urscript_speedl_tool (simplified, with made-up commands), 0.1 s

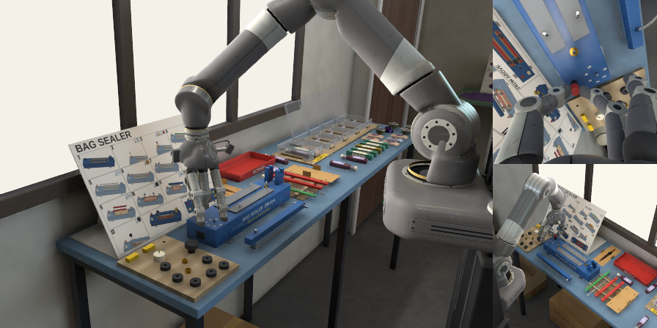R -111 510 1107, 2 100 -4, 44 -5 -90, 10, tips 0 -18 174, 30 95 176, 0 16 177, -30 95 176. Base. Camera 595, 1 34 94, 100 -3 0

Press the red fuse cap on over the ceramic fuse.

speedl(in_tool([0.000, 0.000, 0.000, 0.00, 0.00, 0.00]), a=5)
rq_move(255)
set_thumb([0.000, -0.140, 0.050])
set_index([0.000, 0.000, 0.000])
set_middle([0.000, 0.220, 0.100])
set_ring([0.000, 0.000, 0.000])
set_base([0.000, 0.000, 0.00])
